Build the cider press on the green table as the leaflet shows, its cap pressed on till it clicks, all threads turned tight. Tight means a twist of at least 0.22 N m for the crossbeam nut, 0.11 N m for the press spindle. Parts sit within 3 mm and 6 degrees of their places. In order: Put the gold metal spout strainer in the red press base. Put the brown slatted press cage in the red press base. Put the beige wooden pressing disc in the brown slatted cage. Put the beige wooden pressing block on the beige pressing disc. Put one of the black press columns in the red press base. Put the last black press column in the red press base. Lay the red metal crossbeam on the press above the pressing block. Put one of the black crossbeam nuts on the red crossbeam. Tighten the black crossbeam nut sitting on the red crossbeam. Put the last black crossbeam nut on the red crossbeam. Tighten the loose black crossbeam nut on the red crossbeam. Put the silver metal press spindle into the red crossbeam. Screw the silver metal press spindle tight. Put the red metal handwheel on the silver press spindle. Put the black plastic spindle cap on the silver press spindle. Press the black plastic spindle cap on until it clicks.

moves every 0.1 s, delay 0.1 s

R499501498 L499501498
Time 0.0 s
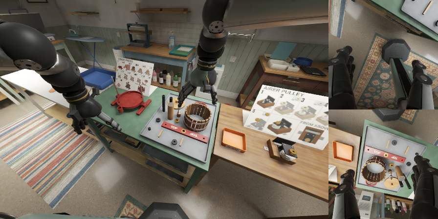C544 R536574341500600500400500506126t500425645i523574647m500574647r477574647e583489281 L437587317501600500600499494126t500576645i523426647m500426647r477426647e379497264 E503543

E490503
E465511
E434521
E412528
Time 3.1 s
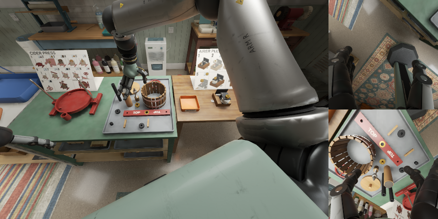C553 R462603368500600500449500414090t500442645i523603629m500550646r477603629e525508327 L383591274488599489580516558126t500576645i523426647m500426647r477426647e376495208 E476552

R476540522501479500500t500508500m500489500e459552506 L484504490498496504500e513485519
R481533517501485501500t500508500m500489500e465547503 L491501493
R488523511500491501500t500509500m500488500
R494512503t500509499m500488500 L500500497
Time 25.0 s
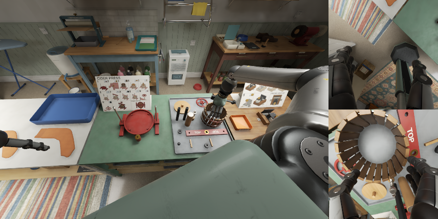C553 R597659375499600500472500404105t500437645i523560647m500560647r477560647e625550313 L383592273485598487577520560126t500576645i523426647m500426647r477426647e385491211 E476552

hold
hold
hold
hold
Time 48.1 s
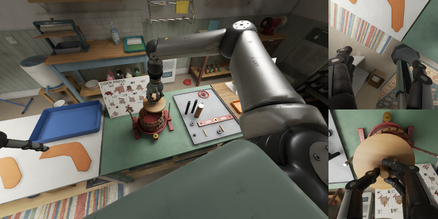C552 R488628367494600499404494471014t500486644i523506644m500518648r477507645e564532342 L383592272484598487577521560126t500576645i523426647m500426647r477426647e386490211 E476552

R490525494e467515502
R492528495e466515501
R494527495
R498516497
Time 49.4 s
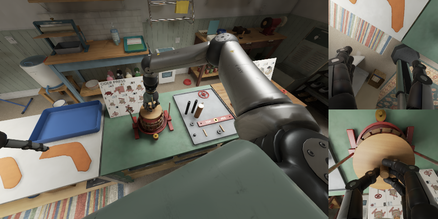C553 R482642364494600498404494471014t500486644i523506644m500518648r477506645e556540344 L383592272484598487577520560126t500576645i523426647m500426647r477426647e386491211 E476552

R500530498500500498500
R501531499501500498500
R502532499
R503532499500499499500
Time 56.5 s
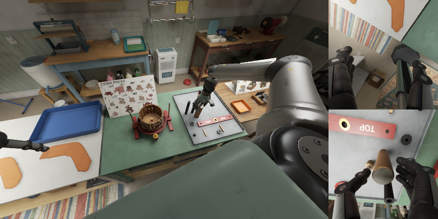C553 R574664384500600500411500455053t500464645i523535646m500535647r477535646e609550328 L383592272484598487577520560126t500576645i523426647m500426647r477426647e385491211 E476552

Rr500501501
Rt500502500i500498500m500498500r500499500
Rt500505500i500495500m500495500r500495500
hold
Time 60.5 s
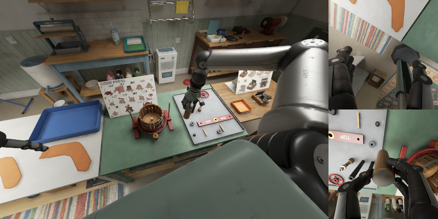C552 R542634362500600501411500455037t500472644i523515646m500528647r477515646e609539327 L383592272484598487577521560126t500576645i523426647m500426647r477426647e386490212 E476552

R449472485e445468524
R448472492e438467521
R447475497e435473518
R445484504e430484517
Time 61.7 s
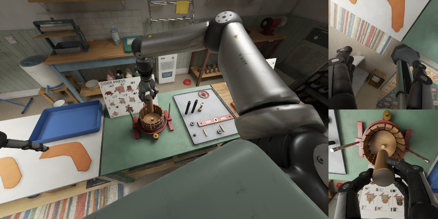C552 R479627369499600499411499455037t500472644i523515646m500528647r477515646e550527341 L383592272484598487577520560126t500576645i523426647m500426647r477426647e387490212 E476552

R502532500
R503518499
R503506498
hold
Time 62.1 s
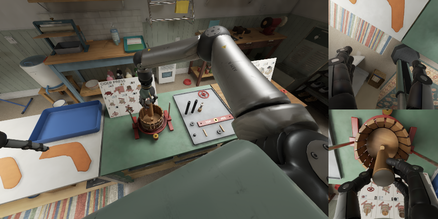C553 R478638369499600499411499455037t500472644i523515646m500528647r477515646e547535342 L383592272484598487577521560126t500576645i523426647m500426647r477426647e386490211 E476552

hold
R503500499
hold
hold
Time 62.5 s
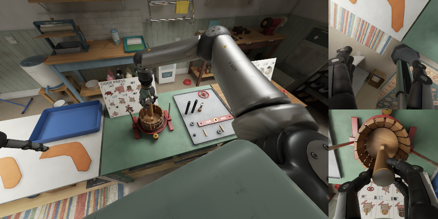C552 R478638369499600499411499455037t500472644i523515646m500528647r477515646e547535342 L383592272484598487577520560126t500576645i523426647m500426647r477426647e386490211 E476552

hold
hold
R507502491
R511504484
R511508486500500501500
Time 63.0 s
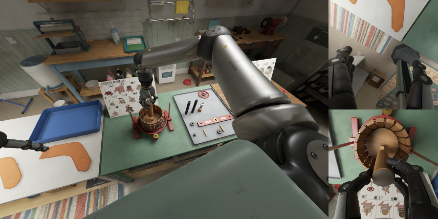C553 R479638368499600499411499455037t500472644i523515646m500528647r477515646e548535342 L383592272484598487577520560126t500576645i523426647m500426647r477426647e386490211 E476552

R507511491
R505514496
R503516498t500525491m500483495
R502515499
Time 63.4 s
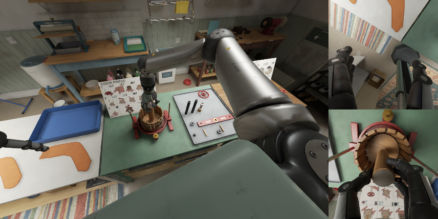C552 R481642364498600499411498455037t500472644i523515646m500528647r477515646e551538343 L383592272484598487577521560126t500576645i523426647m500426647r477426647e386490211 E476552

R502513499
R503513499
R503512499
R503508498
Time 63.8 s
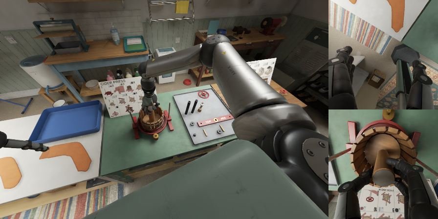C552 R481649364498600499411498455037t500472644i523515646m500527646r477515646e550542343 L383592272484598487577520560126t500576645i523426647m500426647r477426647e386490211 E476552

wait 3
Rt500513497i500493498m500491498r500493498
Rt500500501i500499500m500499500r500499500
Rt500499500i500501500m500501500r500501500
hold
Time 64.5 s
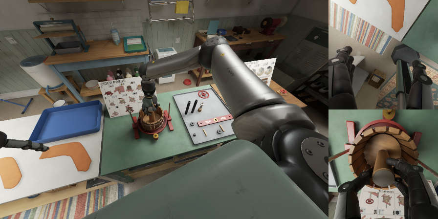C552 R481650364498600499411498455041t500470645i523516646m500529647r477516646e550542344 L383592272484598487577520560126t500576645i523426647m500426647r477426647e386490212 E476552

Rt500500499i500501500m500501500r500501500
Ri500501500m500501500r500501500
Rt500496500i500506500m500505500r500506500
Rt500492500i500513500m500507500r500513500
Rt500492501i500518500m500505500r500518500
Rt500496501i500511500m500502500r500513500
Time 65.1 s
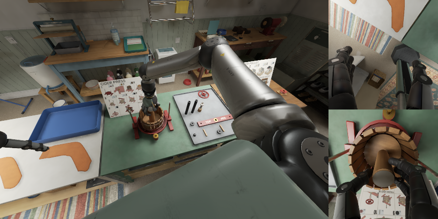C552 R481650364498600499411498455048t500467644i523522646m500533647r477521646e550543344 L383592272484598487577521560126t500576645i523426647m500426647r477426647e386490211 E476552

Rt500499500m500499500r500506500
Rt500502500i500499500m500498500
R502496500t500498500i500504500m500502500r500504500
R502487499t500498500
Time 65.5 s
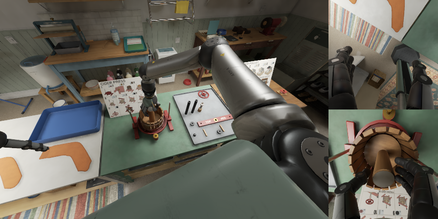C552 R481650364498600499411498455053t500463645i523533646m500534647r477533647e550543344 L383592272484598487577521560126t500576645i523426647m500426647r477426647e386490211 E476552

R503481499r500503500
R503482499
R503486499
hold
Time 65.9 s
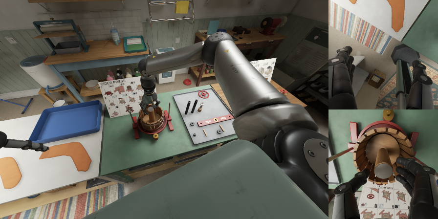C552 R481643364498600499411498455057t500462645i523537646m500536647r477537647e552539343 L383592272484598487577520560126t500576645i523426647m500426647r477426647e386490211 E476552

R502500499
R502501499
hold
hold
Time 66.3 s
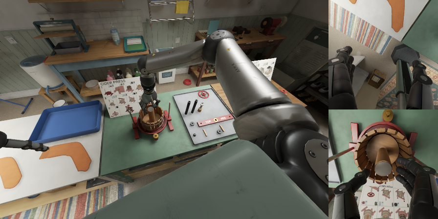C552 R481642364498600499411498455057t500462645i523537646m500536647r477537647e552538343 L383592272484598487577520560126t500576645i523426647m500426647r477426647e386490211 E476552

hold
hold
R502500498
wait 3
Rt500498501i500504501m500502501r500504501
Rt500489503i500515501m500511502r500516501
Rt500479503i500542496m500524502r500544496
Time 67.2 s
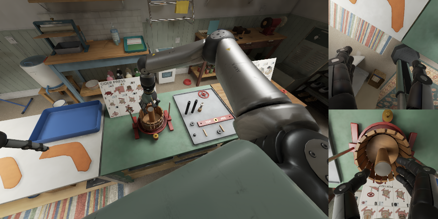C552 R481641363498600499411498455060t500460645i523539647m500538647r477539647e552538343 L383592272484598487577520560126t500576645i523426647m500426647r477426647e386490211 E476552

Rt500470501i500552488m500531500r500552489
Rt500472498i500543486m500527498r500541487
Ri500527486r500521489
Ri500514490m500506498r500512491
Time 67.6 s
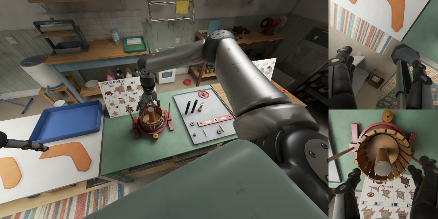C552 R481641363498600499411498455122t500430647i523593637m500571648r477592638e552538343 L383592272484598487577520560126t500576645i523426647m500426647r477426647e386490211 E476552

Rt500496498
Rr500506494
R507496503t500502499m500497500
R514487510500498500500t500506500m500493500
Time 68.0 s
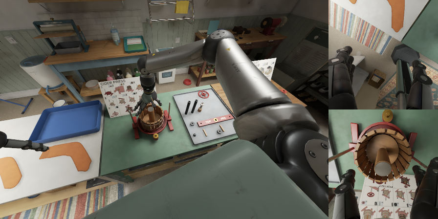C552 R481641363498600499411498455126t500425645i523600632m500574647r477600631e552538343 L383592272484598487577520560126t500576645i523426647m500426647r477426647e386490211 E476552

R523482518500496500500t500509500m500491500e494489498
R532482525500495500500t500510500m500490500r500501500e499488498
R540483528500493500500t500510499m500490499
R547484530500492499500t500508499m500489499
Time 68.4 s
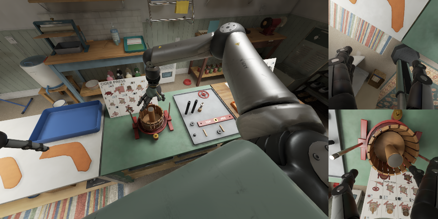C552 R489635371498600499413498450112t500434645i523599632m500564647r477603628e558532343 L383592272484598487577520560126t500576645i523426647m500426647r477426647e386490212 E476552

R551486529500491499500t500506500m500489500
R553488525500489499500t500506500m500490500
R555490521501489499500t500507500m500489500e510493497
R558494516501489500500t500508500m500489500e512494497
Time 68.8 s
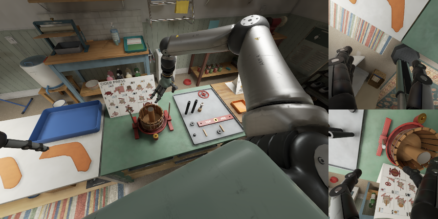C553 R510628384499600499421498438091t500442645i523599632m500550647r477603629e571528341 L383592272484598487577520560126t500576645i523426647m500426647r477426647e386490211 E476552

R556498512500490500500t500509500m500488500e512501498
R548501508500492499500t500509500m500488500e509509500
R542507505501493499500t500509500m500488500
R537517501501493499500t500509500m500494500
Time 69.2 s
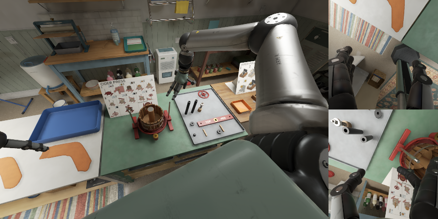C552 R532626390499600499432499427068t500451645i523599632m500537647r477603629e585528337 L383592272484598487577520560126t500576645i523426647m500426647r477426647e386491211 E476552

R533528499500493499500t500509500m500495500e501521504
R531538498500493500500t500509500m500496500e500526505
R528540497500494500500t500510500e498526505
R521533498501496500500t500511500e493523506
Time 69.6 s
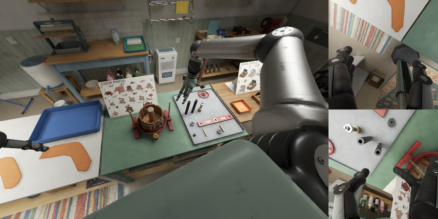C552 R547637391500600500440499420051t500460645i523599632m500529647r477603629e594535336 L383592272485598487577520560126t500576645i523426647m500426647r477426647e386491211 E476552

R513522498t500506499i500502498m500489498r500499501
Rt500501499i500503497m500499500r500499500
R501502498500500500500t500502499m500502500
R501500499t500503500i500503498r500501499
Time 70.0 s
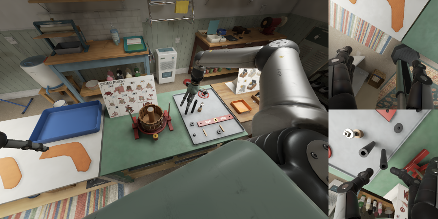C553 R552647390500600500443500418036t500469645i523599633m500522646r477602630e597542335 L383592272484598487577521560126t500576645i523426647m500426647r477426647e385491211 E476552

Rr500502498
R502508499i500504496
R501520499i500502498r500504496
R501529499r500504496
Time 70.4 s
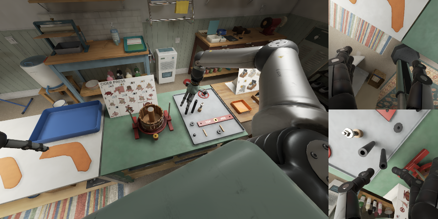C552 R552650390500600500443500418038t500471645i523602630m500527646r477599633e596544336 L383592272484598487577520560126t500576645i523426647m500426647r477426647e386491212 E476552

R501532500
R502529499t500503500m500497500
R502521499m500496499r500503497
R502512499t500510497i500496503m500486496r500501499
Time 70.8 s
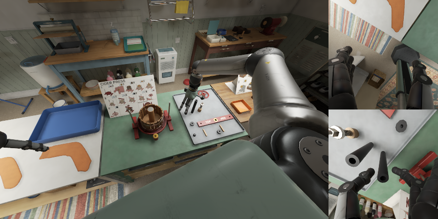C553 R552662390500600500443500418035t500473645i523602629m500526646r477599633e592550337 L383592272484598487577520560126t500576645i523426647m500426647r477426647e386491211 E476552

Rt500501500i500501500m500499500r500504496
Rt500506499i500499501m500493499r500504497
Rt500499501i500502498m500504502r500505496
Rt500503501m500499502
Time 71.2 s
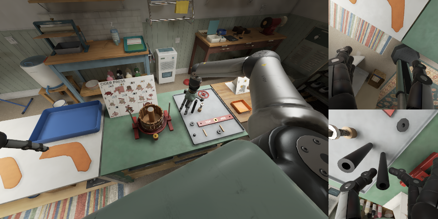C552 R552664390500600500443500418025t500477644i523601630m500520645r477598633e592550337 L383592272484598487577520560126t500576645i523426647m500426647r477426647e386491211 E476552

Rt500505501m500498502r500502498
Rt500503501i500501499
Rt500504500m500495500
Rt500501500m500498499
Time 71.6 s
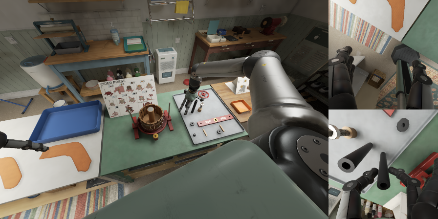C553 R552664390500600500443500418020t500480645i523602629m500518647r477601631e592550337 L383592272484598487577520560126t500576645i523426647m500426647r477426647e386491211 E476552

Rt500508497i500499502m500487495r500501499
Rt500514494i500496503m500478490r500498502
Rt500519491i500494505m500472486r500495504
R502498499i500494505r500493505
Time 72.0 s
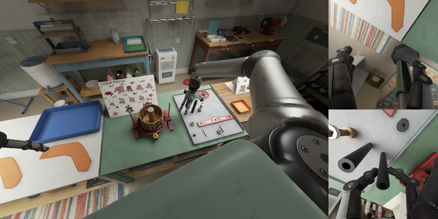C552 R552664390500600500443500418016t500482645i523601630m500516646r477599632e592550337 L383592272484598487577520560126t500576645i523426647m500426647r477426647e386491211 E476552

R502495499t500519492i500494505m500472486r500493505
R502487499i500493505r500493505
R502479499i500493505m500471485r500493504
R503477499t500519492i500493504r500494504
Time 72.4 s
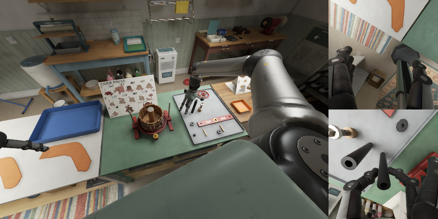C553 R552661390499600500443500418015t500483644i523593636m500515646r477591638e593549337 L383592272484598487577521560126t500576645i523426647m500426647r477426647e386491211 E476552

R502480499i500493504m500470485r500495503
R502489499i500493504r500495503
Ri500493504r500497501
R502501499i500493504
